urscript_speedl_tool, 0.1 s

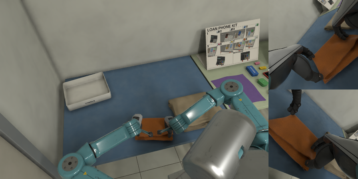R 138 948 522, 1 99 -12, -5 12 99, 44, tips 15 17 124, 21 76 125, 4 76 125. L -26 916 531, 1 100 5, -9 5 -99, 65, tips 15 -7 124, 21 -87 125, 4 -87 126. Base. Camera 1781, -4 75 66, 100 6 0

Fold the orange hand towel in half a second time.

speedl(in_tool([0.000, 0.012, 0.001, -0.10, 0.01, 0.04]), a=5) # right
rq_move(130) # right
set_thumb([0.000, 0.000, 0.000]) # right
set_index([0.000, 0.000, 0.000]) # right
set_middle([0.000, 0.000, 0.000]) # right
speedl(in_tool([-0.001, -0.020, 0.017, 0.00, 0.00, 0.00]), a=5) # left
rq_move(82) # left
set_thumb([0.000, 0.000, 0.000]) # left
set_index([0.000, 0.000, 0.000]) # left
set_middle([0.000, 0.000, 0.000]) # left
set_base([0.000, 0.000, 0.00])
